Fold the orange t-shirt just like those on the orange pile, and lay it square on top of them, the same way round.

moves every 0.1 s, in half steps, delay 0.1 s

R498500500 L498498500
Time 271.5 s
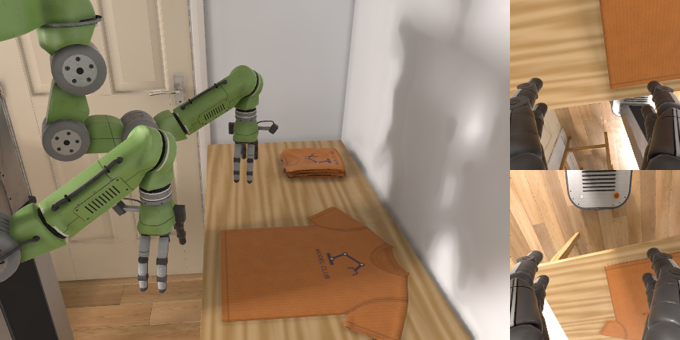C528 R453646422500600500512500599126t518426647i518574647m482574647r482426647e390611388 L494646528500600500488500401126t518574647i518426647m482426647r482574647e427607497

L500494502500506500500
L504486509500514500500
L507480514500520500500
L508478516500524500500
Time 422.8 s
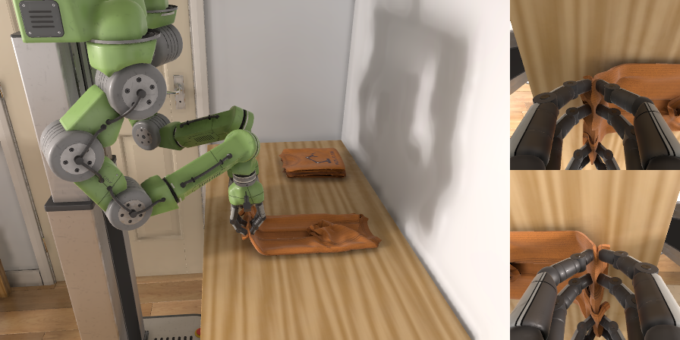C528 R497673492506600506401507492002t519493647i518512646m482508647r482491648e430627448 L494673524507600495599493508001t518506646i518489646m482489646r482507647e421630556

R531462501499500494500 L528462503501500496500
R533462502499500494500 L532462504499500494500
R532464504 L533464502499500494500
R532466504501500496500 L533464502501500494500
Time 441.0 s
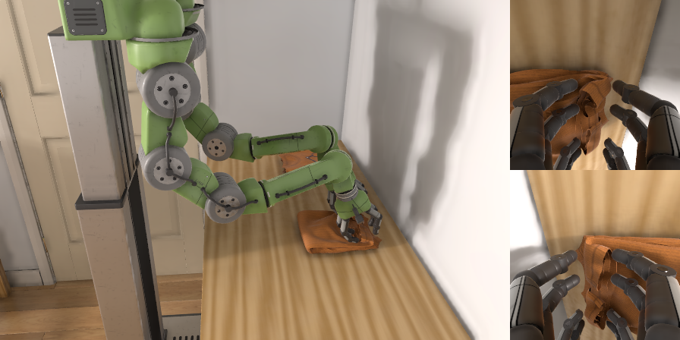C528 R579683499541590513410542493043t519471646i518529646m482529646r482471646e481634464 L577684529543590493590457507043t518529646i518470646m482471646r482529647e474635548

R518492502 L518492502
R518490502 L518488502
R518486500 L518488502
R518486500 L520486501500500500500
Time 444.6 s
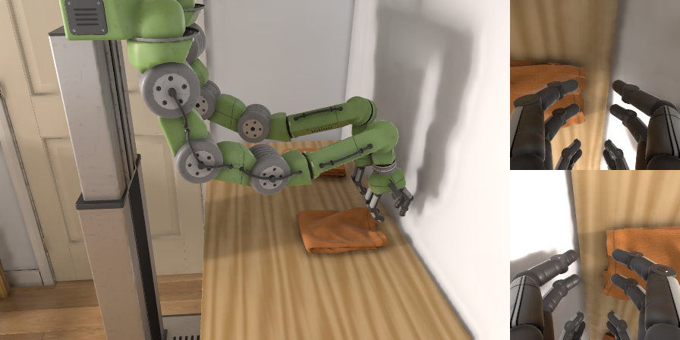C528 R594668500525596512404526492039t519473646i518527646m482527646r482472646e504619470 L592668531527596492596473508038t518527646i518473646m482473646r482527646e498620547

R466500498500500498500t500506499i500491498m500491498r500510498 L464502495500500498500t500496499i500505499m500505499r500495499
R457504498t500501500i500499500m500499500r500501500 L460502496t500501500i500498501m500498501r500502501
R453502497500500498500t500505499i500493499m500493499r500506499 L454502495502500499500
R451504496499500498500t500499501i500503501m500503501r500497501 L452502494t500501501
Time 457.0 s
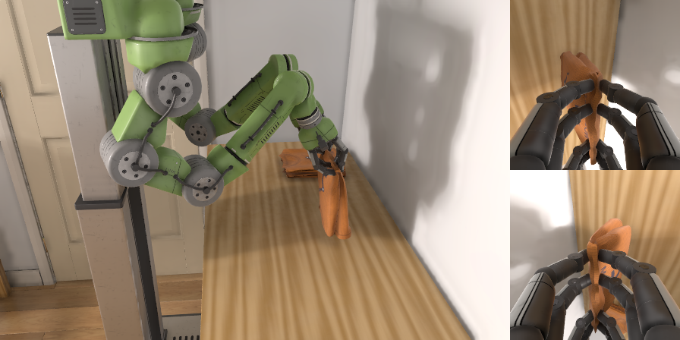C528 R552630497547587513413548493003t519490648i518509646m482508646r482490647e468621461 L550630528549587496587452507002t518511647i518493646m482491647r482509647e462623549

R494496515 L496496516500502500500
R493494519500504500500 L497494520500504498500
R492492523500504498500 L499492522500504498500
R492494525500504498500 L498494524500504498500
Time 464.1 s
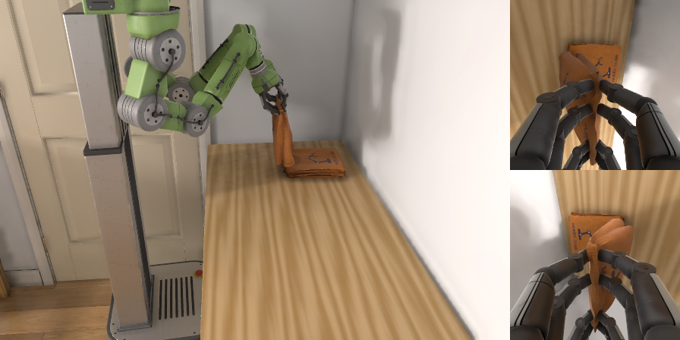C528 R523629606547588511412547495003t519490648i518509646m482508646r482490647e451618552 L522629636547588494588453505002t518511647i518493646m482491647r482509647e432623634

R514518501501500506500 L514518501499500504500
R516520500501500506500 L514520501501502506500
R518522500500500508500 L518522500501502506500
R520522501500502508500 L520522501500500508500
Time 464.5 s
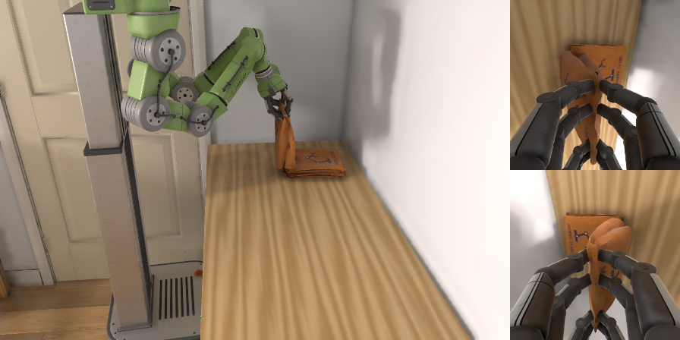C528 R527634606542590511410543495003t519490648i518509646m482508646r482490647e453618553 L525634637543590493590458504002t518511647i518493646m482491647r482509647e436623635

R522522501500500508500 L522522501500500508500
R522522501500500508500 L522522501500500508500
R523522499500500510500 L522522501500500508500
R523520499500500510500 L523520499500500508500
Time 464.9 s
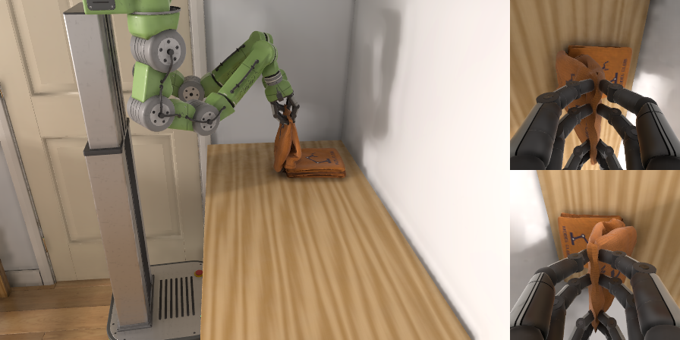C528 R532639607536593510407536495003t519490647i518510646m482508646r482490647e458618555 L530639637537593493593464505002t518511647i518493646m482491647r482509647e441622635

R523520499500500508500 L523520499500500508500
R523522499500500508500 L523522499500500508500
R523522499500500508500 L523522499500500508500t500470482
R521522499500500508500 L523520499500500508500
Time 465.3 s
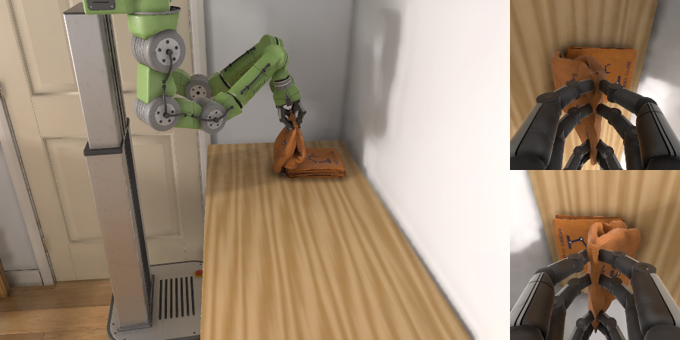C528 R537644607529595510405529495003t519490647i518510646m482508646r482490647e463617557 L535644637530595493595470505002t518510647i518493647m482491647r482509647e448621636

R521520499500500508500 L521518499500500508500
R519518498500500508500 L519518498500500508500
R519516498501500506500r500541471 L518518500498500508500
R516516500501500506500 L516516500499500506500
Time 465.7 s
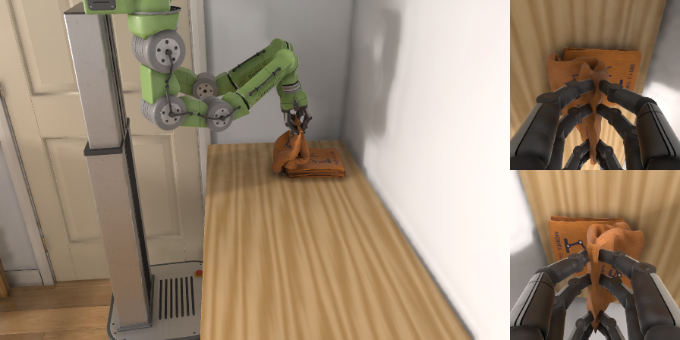C528 R542649607523597510403523495003t519491647i518510646m482508647r482491647e468616559 L540649637524597493597477505002t518510647i518492647m482491647r482509647e454619636

R516516500501500506500 L516514500501500506500
R515514499501500506500 L515514499501500506500
R513512499501500506500 L513512499501500504500
L506508499500500502500
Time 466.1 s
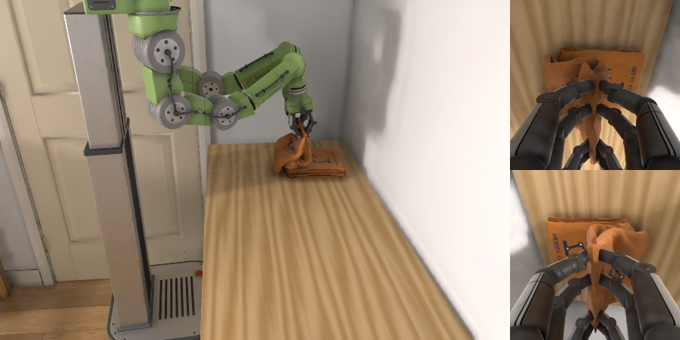C528 R545652607518598510402518495003t519491647i518510646m482508647r482491647e473616560 L544652638519598492598482505002t518510647i518492647m482491647r482508647e459617636

R500500498
hold
hold
hold
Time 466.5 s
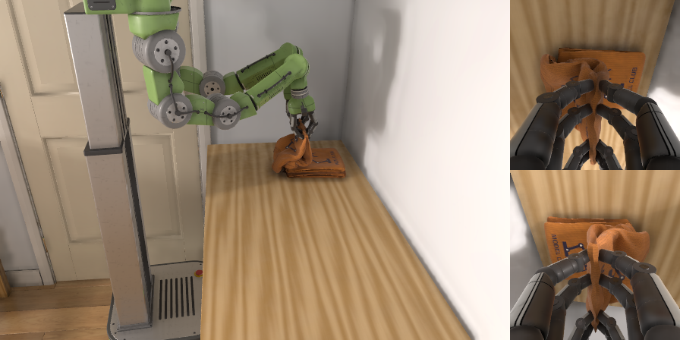C528 R546653607517598510402517495003t519491647i518510646m482508647r482491647e474615561 L544653638518598492598482505002t518510647i518492647m482491647r482508647e460617637

hold
hold
hold
L497498497
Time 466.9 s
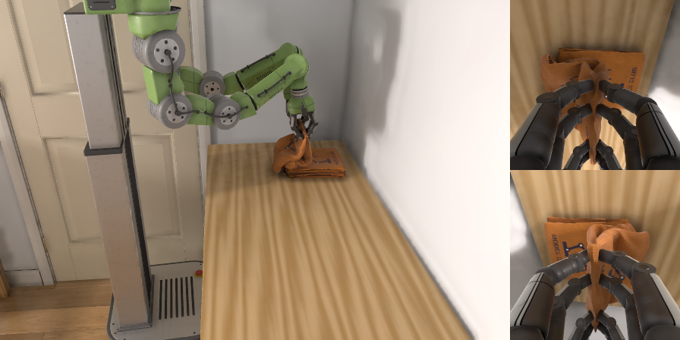C528 R546653607517598510402517495003t519491647i518510646m482508647r482491647e474615561 L545653638518598492598482505002t518510647i518492647m482491647r482508647e460617637

hold
hold
hold
hold
B503499500
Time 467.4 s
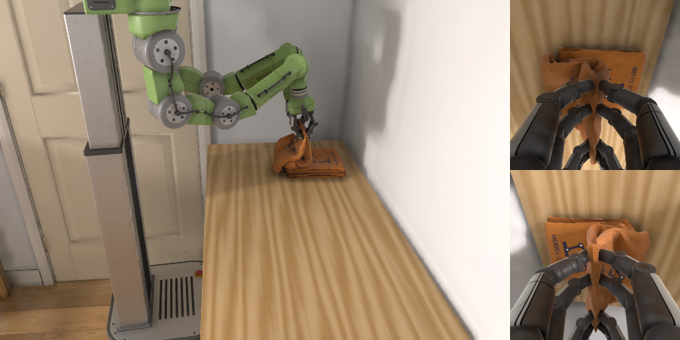C528 R546653607517598510402517495003t519491647i518510646m482508647r482491647e474615561 L544653637518598492598482505002t518510647i518492647m482491647r482508647e460617636

B513498500
B525497500
B536496500
B540495500
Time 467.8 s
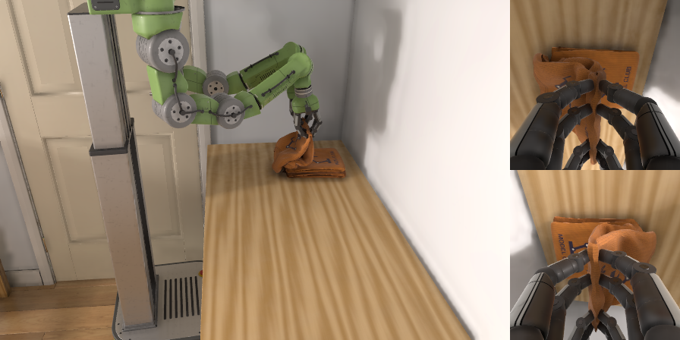C528 R552652607517598510402518495003t519491647i518510646m482508647r482491647e479615561 L550652638519598492598482505002t518510647i518492647m482491647r482508647e466617637

B539495500
B531496500
B518498500
hold
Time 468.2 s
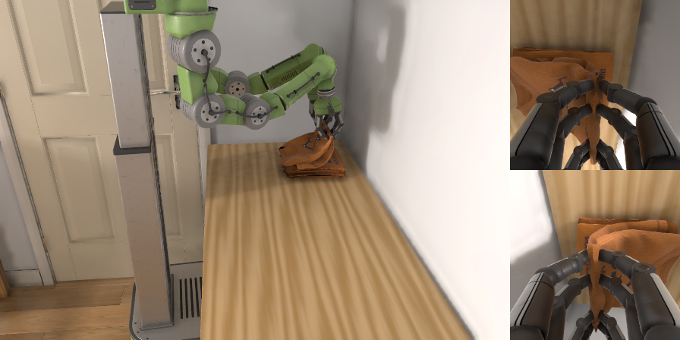C528 R570654608516598510402517495003t519491647i518510646m482508647r482491647e495615562 L568654638517598492598483505002t518510647i518492647m482491647r482508647e481617637

hold
hold
hold
hold
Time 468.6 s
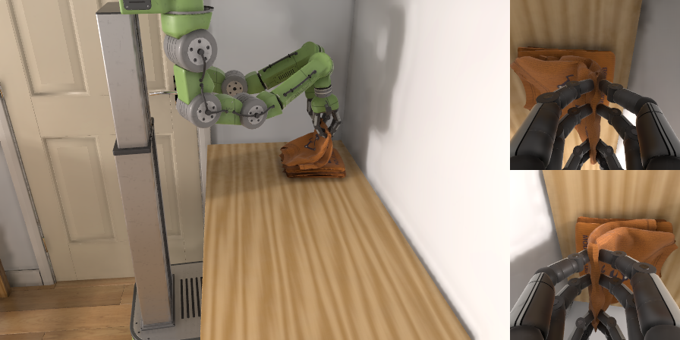C528 R567652608517598510402518495003t519491647i518510646m482508647r482491647e495615562 L565652638519598492598481505002t518510647i518492647m482491647r482508647e482618637

hold
hold
hold
hold
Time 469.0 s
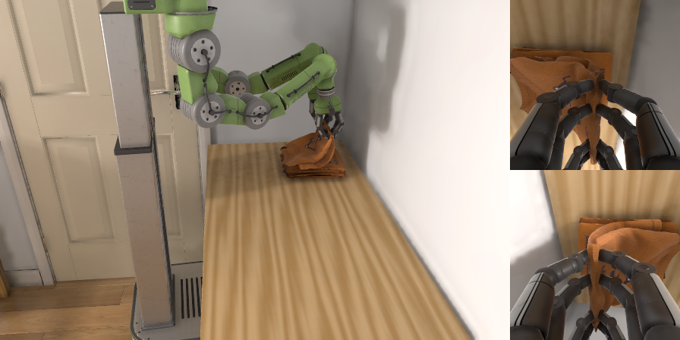C528 R569653608517598510402517495003t519491647i518510646m482508647r482491647e496615562 L567653638518598492598482505002t518510647i518492647m482491647r482508647e483617637

hold
hold
R502502499 L502502499
R509510498499500504500 L508508500499500504500
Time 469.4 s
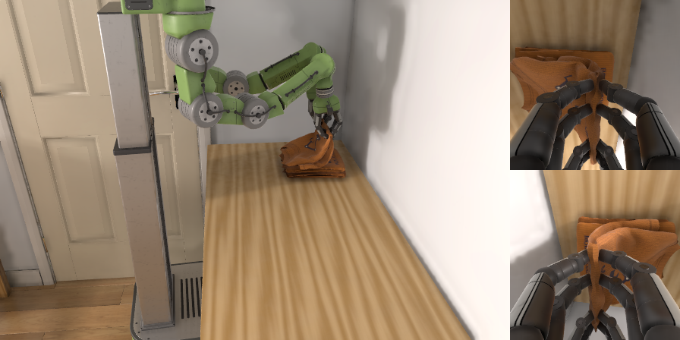C528 R568653608517598510402518495003t519491647i518510646m482508647r482491647e496615562 L566653638518598492598482505002t518510647i518492647m482491647r482508647e483617637

R513516499501500506500 L513516499501500506500
R516522500501500506500 L516522500501500506500
R518526500500500508500 L518526500500500508500
R519528498500500510500 L520528501500500510500r500460471
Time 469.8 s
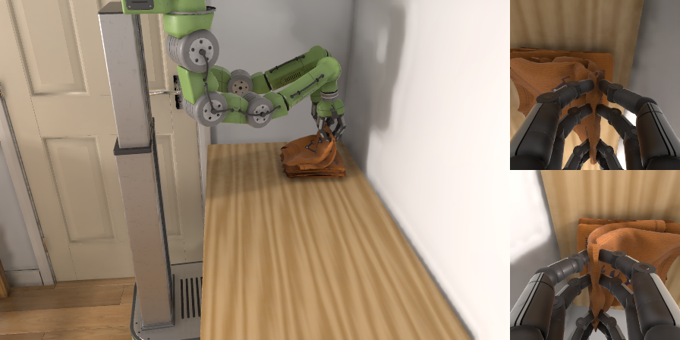C528 R572658608511599509401512494003t519491647i518510646m482508647r482491647e501614563 L570658639513599492599488505002t518510647i518492647m482491647r482508647e488616638

R521530499500502508500 L520530501500500510500
R518534500500502508500 L518532500500500508500
R518534500500500510500 L518532500500498508500
R517532498500500510500 L517532498501500511500
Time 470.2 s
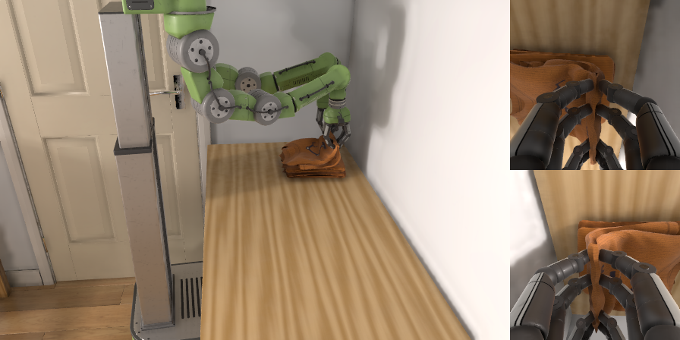C528 R576664609505599509400505495003t519491647i518510646m482509647r482491647e505613564 L574664639506599491600494505002t518510647i518492647m482491647r482508647e493615638

R517532498500500510500 L516532500501500511500
R515532499501500511500 L515532499500500510500i500540471
R513530499502500509500 L512530501500500508500
R511528499500500508500 L511528499500500508500
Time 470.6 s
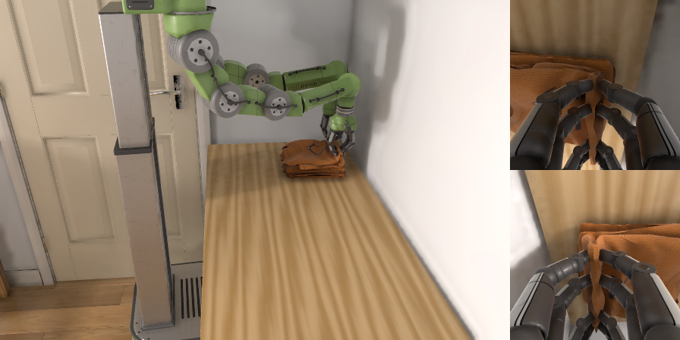C528 R579672609497600509400497495003t519491647i518510647m482509647r482491647e512610566 L578672639497600491600503505002t518510647i518492647m482491647r482508647e501611638

R509524498501500506500 L509524498501500506500
R504512499499500504500 L504512499
L498502500500500500500
hold
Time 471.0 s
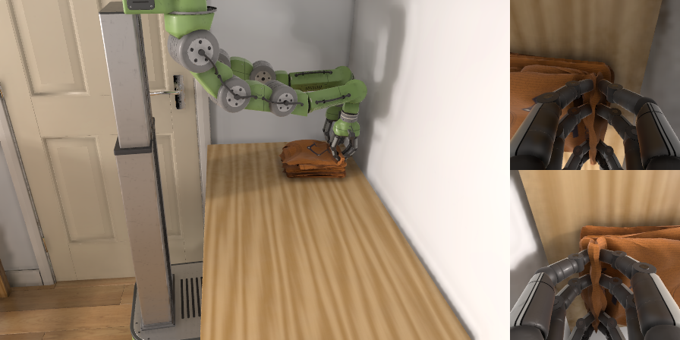C528 R581676609492599508400493495003t519491647i518510647m482509647r482491647e517607568 L580676639493599491600507505002t518510647i518492647m482490647r482508647e506608639

hold
hold
hold
hold
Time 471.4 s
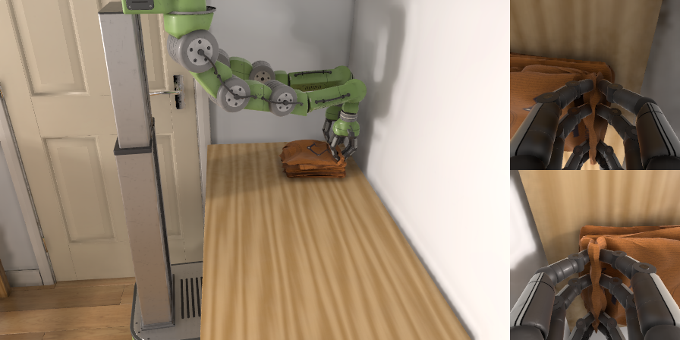C528 R581676609493599508400493495003t519491647i518510647m482509647r482491647e517607568 L580676639494599491600507505002t518510647i518492647m482490647r482508647e506609639

hold
hold
hold
hold
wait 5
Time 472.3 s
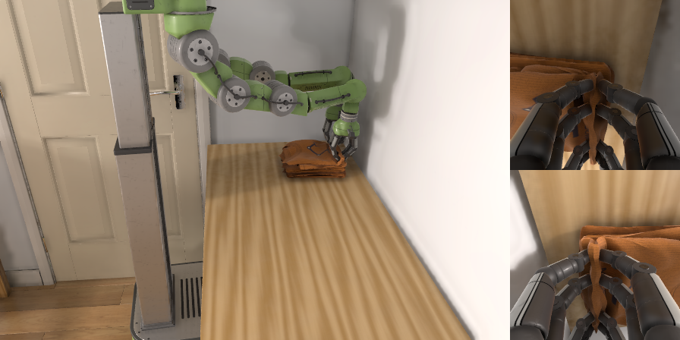C528 R581676609492599508400493495003t519491647i518510647m482509647r482491647e517607568 L580676639494599491600507505002t518510647i518492647m482490647r482508647e506609639

hold
R500504498 L500504500500500502500
R505510497501500502500 L504510499
R509514498 L508514500499500504500
R509514498501502504500 L511516499
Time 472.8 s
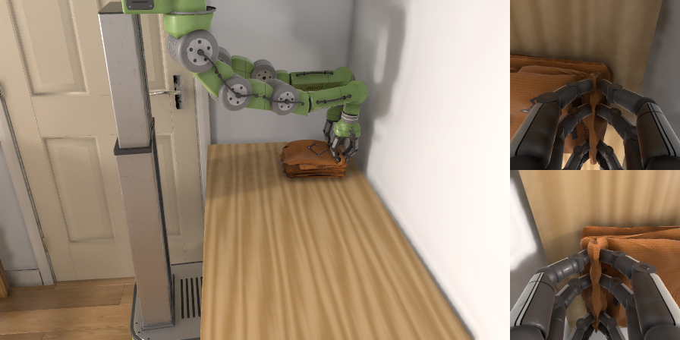C528 R583678609491599508400492495003t519491647i518510647m482509647r482491647e519606568 L581678639492599491600509505002t518510647i518492647m482490647r482508647e509607639

R507514498 L510514500501498502500
R505514497500500502500 L506512499501498502500
R501512496500500502500 L502508500500500502500
L498506500
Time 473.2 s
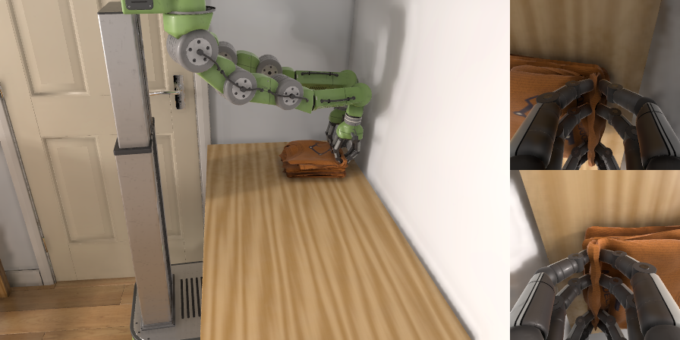C528 R584679609490599509401490495004t519491647i518510646m482509647r482491647e522602569 L583680639490599491599510506002t518510647i518492647m482490647r482508646e513603639

hold
hold
R497502497500500498500i500460473m500461473r500540472 L499498498500500498500t500472483i500539472m500541471r500461473
R497496497501500496500t500521488i500470482m500472482r500529482 L499490498501500496500t500481489i500529482m500530481r500472482
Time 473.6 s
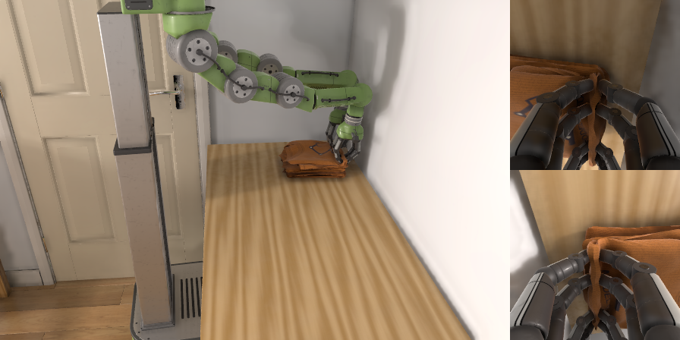C528 R584679609489599509401490495004t519491647i518510646m482509647r482491647e523601570 L583680639490599490599511505002t518510647i518492647m482490647r482508646e514602639

R497494497499500494500t500501496i500494495m500495495r500505495 L498490500500500492500t500499497i500505495m500506494r500496495
R499494498500500490500t500487500i500511500m500513500r500487500 L498490500500500490500t500513500i500487499m500488499r500514500
R500494498501500488500t500485500i500515500m500515500r500484500 L498490500501500488500t500515500i500484499m500485499r500517500
R500492498501500486500t500485501i500516502m500516501r500484501 L500490498501500488500t500514501i500482501m500484501r500517502
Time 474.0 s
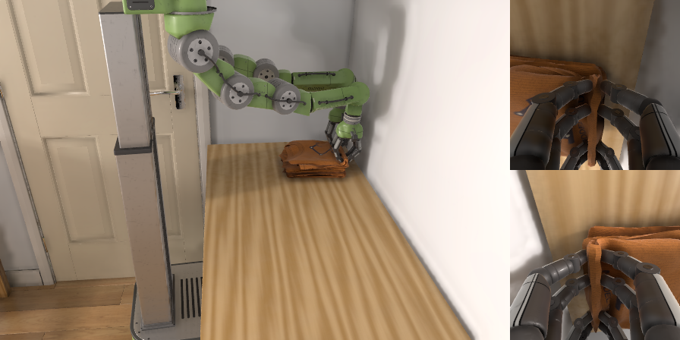C528 R585678609496600509400496496020t519481647i518517646m482517646r482482646e519607568 L584678639497600491600503505020t518520646i518484646m482483646r482517646e508608639

R502492499501500486500t500494500i500509501m500508500r500492500 L502494499501500486500t500506501i500490501m500491501r500509501
R504496499499500485500t500499500i500502500m500502500r500498500 L506496499501500486500t500501500i500497500m500498500r500502500
R508496500499500485500t500502500r500501500 L508496500501500486500t500498500i500501500m500501500
R511496499501500486500 L510496500499500485500r500498500
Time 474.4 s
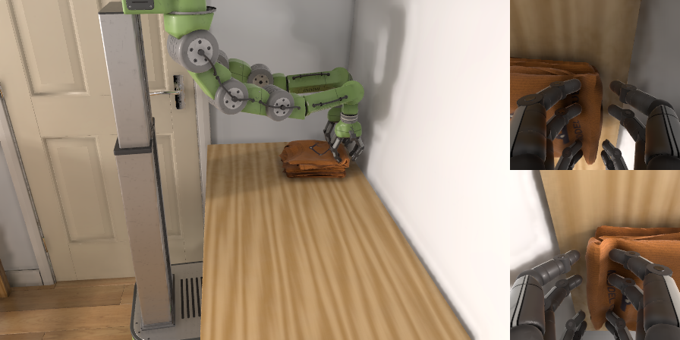C528 R586677609505599509400505495035t519475647i518525647m482525646r482475646e515610567 L585677639506599492600495506035t518526647i518475646m482475647r482525647e505612639

R511496499501500486500i500499500r500501500 L511496499499500485500
R511496499501500486500 L510494500501500486500
R510494500500500484500 L510494500501500486500
R511494499499500485500 L508494500501500486500
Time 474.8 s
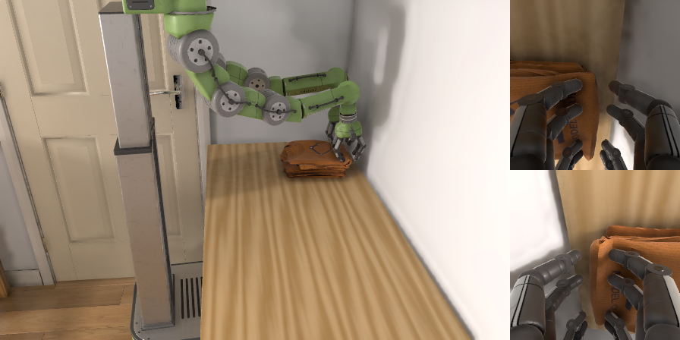C528 R589676609515598510401516496033t519476647i518525647m482524646r482476647e512614566 L588676640516598492599485505032t518524647i518476646m482476646r482524647e501615639

R508492500501500488500 L508492500501500486500
R508486500502500490500 L508486500501500488500
R504478499500500492500 L504478499500500492500
R500470498499500494500 L502468499499500494500
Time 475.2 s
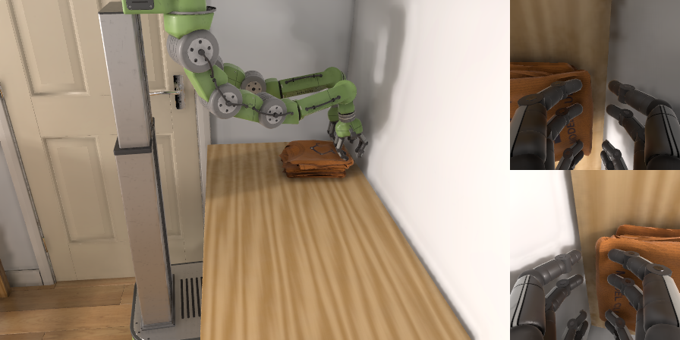C528 R592673609524597510403524496033t519476647i518524647m482524646r482476647e509616565 L591673640525597493597475505032t518524647i518476646m482476646r482524647e498618638

R494460499 L494462499
R488454499 L488454499
R482446498 L480446497500500502500
R478444497499500504500 L476444496501500504500
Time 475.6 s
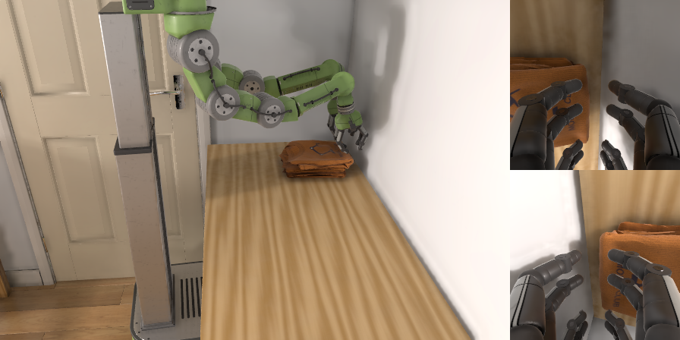C528 R591665609526596510404526496033t519476647i518524647m482524646r482476647e508616565 L589666640526596492596474505032t518524647i518476646m482476646r482524647e497617638

R478450497501500506500 L478450497501500506500
R482462498501500506500 L482462498
R488480497 L490478498499500504500
L496492499
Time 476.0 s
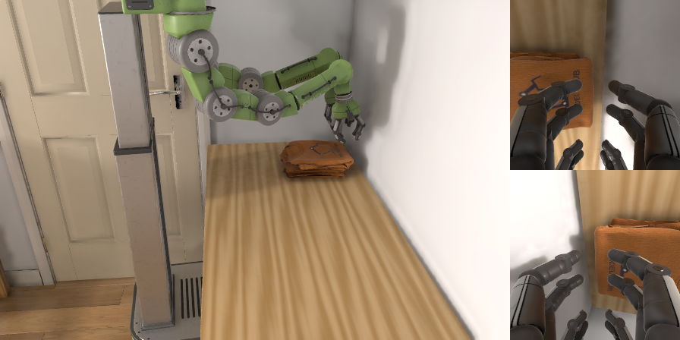C528 R587656609522597511403523496032t519476647i518524647m482524646r482476647e507613565 L585656639524597493597477505032t518524647i518476646m482476646r482524647e496614638

R498498500
hold
Rt500497500i500503500m500503500r500497500 L496498499t500503500i500497500m500497500r500503500
R495492497t500491500i500508500m500508500r500492500 L492492500t500509500i500492500m500492500r500509500
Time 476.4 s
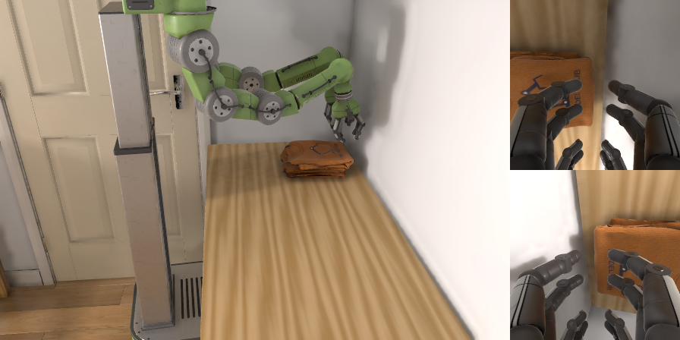C528 R587656609522597510403523496033t519475647i518524647m482525646r482475647e507613565 L585656639523597492597477506033t518524647i518476646m482475646r482524647e496614638

R489486495500500502500t500486500i500514500m500514500r500486500 L489486501500500502500t500514500i500486500m500486500r500514500
R487482495t500483500i500517500m500517500r500483500 L487482501t500517500i500483500m500483500r500517500
R487482495500500502500t500483500i500519500m500519500r500481500 L485480501501500502500t500518500i500481500m500481500r500519500
R485480494500500502500t500482500i500519500m500519500r500481500 L483480502t500518500i500481500m500481500r500519500
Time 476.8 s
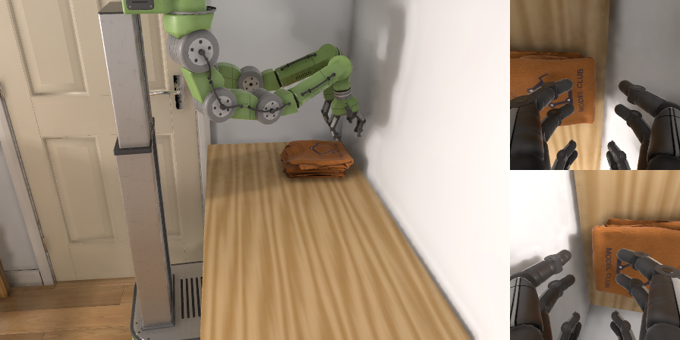C528 R585653608521597510402522496069t519457647i518542647m482542647r482458647e506612564 L583653640522597492598479506069t518543647i518458647m482458647r482541647e495613638

R483478496499498504500t500482500i500519500m500519500r500481500 L483478502500502502500t500518500i500481500m500481500r500519500
R483478496t500485500i500516500m500515500r500485500 L481480502499500504500t500515500i500484500m500485500r500516500
R481480495500500502500 L479480501499500504500i500490500
R479480495499500504500 L479480501499500504500
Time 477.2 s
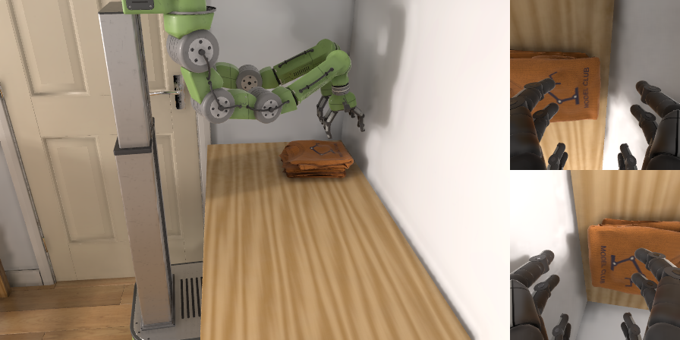C528 R582649607520598510402520495106t519439647i518560647m482560647r482440647e506611564 L580649640520598492598480505106t518561647i518440647m482440647r482560647e494612639

R477478494 L477480503501500504500
R477480494499500504500 L477480503501500504500
R476482496499500504500 L475482502
R474482496499500506500 L473482502499502504500
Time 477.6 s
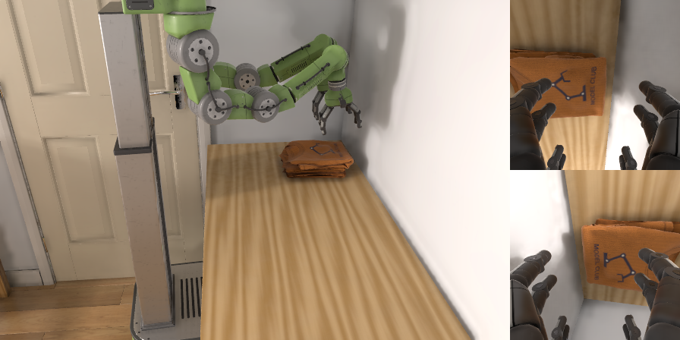C528 R577645606517598510402518495110t519437647i518563647m482562647r482438647e503610563 L575645641518598492598482505111t518563647i518437647m482438647r482563647e492611639

R472484495499500506500 L473482502499500506500
R474484496499500506500 L473484500500500508500
R474486498501500506500 L473486500
R474486498501500506500 L474486498501500506500
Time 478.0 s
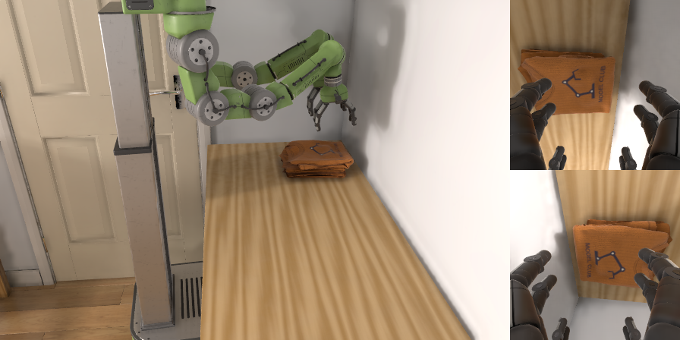C528 R572642606514599509401514495110t519437647i518563647m482562647r482438647e502609563 L570642641514599492599486505111t518564647i518437647m482438647r482563647e490609639

R472488497499500506500 L474486498501500506500
R474490498499500506500 L474488496499500506500
R476490498 L474490496499500506500
R476492498501500504500 L476490498
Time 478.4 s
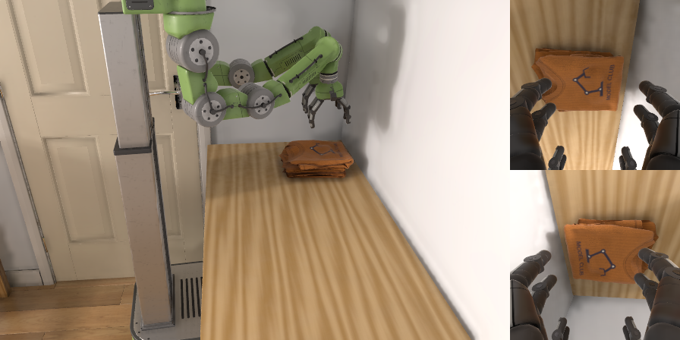C528 R566639605510599509401510495110t519437647i518563647m482562647r482438647e499607562 L564640641510599492599490505111t518564647i518437647m482438647r482563647e486606639

R478492499501500504500 L476492496501500504500
R480494497499500504500e498498500 L478494497501500504500e490482500
R482494498499500504500 L482494498499500504500
R488498499 L488498497
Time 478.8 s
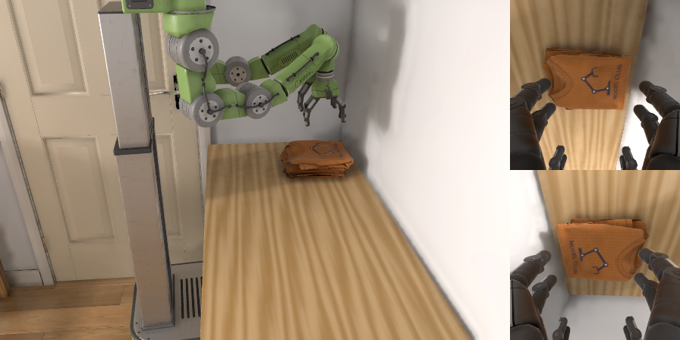C528 R562638605507599509400508495110t519437647i518563647m482562647r482438647e498607562 L560638641508599492600493505111t518564647i518437647m482438647r482563647e483604638

L494500499500500502500
R498498500
hold
Rt500497500i500503500m500503500r500497500 L499498498t500502500i500497500m500496500r500503500
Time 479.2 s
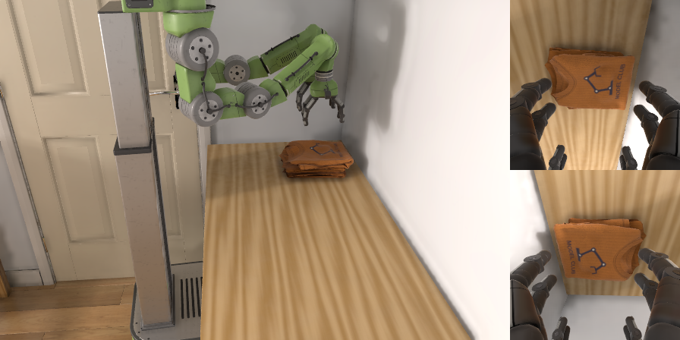C528 R562638605507599509400507495110t519437647i518563647m482562647r482438647e497607562 L560638641507599491600494505111t518564647i518437647m482438647r482563647e483603638

R504504501500500502500t500492500i500508500m500509500r500491500 L505502497t500508500i500491500m500491500r500508500
R510508502t500490500i500510500m500511500r500489500 L511506497500500502500t500510500i500489500m500489500r500510500
R518512502499500504500 L517512496499500504500
R522516503501500504500 L522516495501500504500i500497500
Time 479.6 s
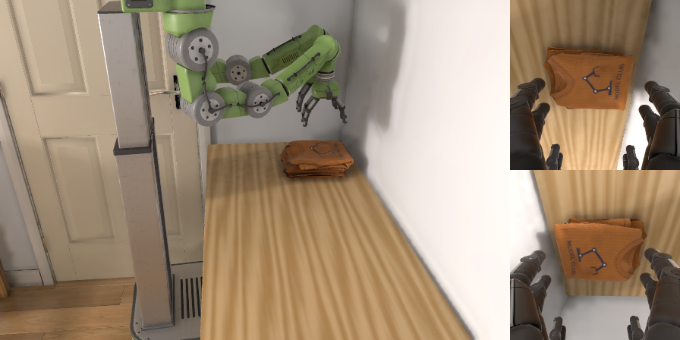C528 R563639606505599509400506495126t519428647i518572647m482572647r482428647e499607562 L561639640506599491600495505126t518572647i518427647m482428647r482572647e485603638

R524520504501500504500i500501500 L526520496501500504500r500501500
R524522504501500504500 L526520494501500504500
R524524504501500506500 L524524494499500504500
R524528504501500506500 L524528494501500504500
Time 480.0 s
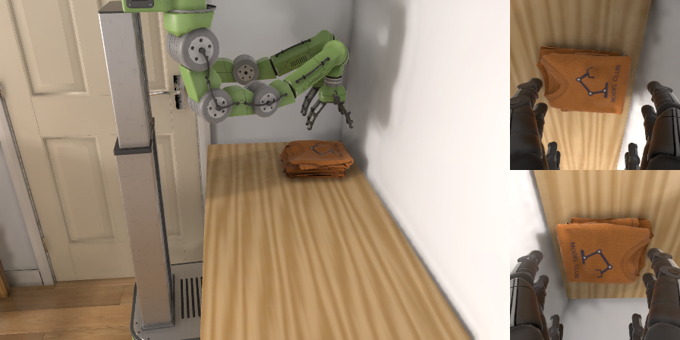C528 R569645607500600508400500495126t519426647i518574647m482574647r482426647e506606565 L568645639501600491600500505126t518574647i518426647m482426647r482574647e493603638

R524532502501500506500 L524532496501500506500
R524536502501500506500e527490507 L526534496501500506500e535488500
R522538501501500506500 L523538497501500506500
R519540498501500506500 L519540497501500506500
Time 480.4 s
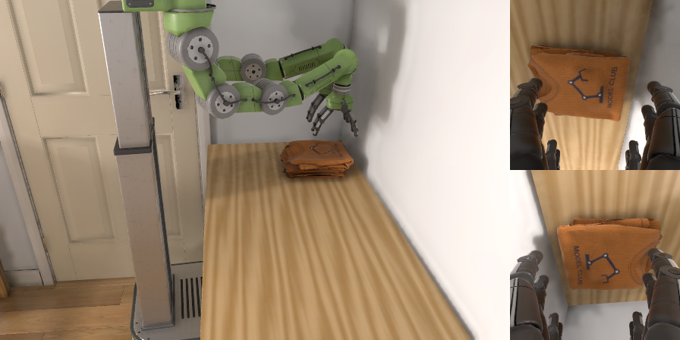C528 R575653608494599508400494494126t519426647i518574647m482574647r482426647e511604566 L573653639495600491600506505126t518574647i518426647m482426647r482574647e500601638

R515542498501500506500 L515542498499500506500
R513542497501502506500 L513542497499500506500
R511542499501502506500 L511544499501500506500
R507542498501500506500 L508542500501500506500
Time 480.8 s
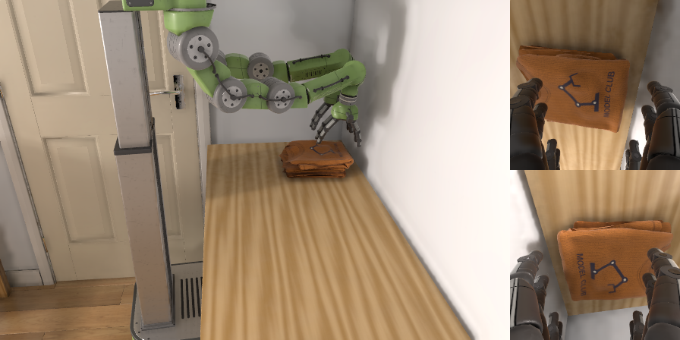C528 R578662608488599508401488495126t519426647i518574647m482574647r482426647e516604567 L577662638489599491599512505126t518574647i518426647m482426647r482574647e506601638

R502542499501500504500 L502542500
R499542498500500502500 L500540500500500500500
R499536498500500500500 L498536500500500500500e506520499
R496534499e504512501 L496532499e506522499
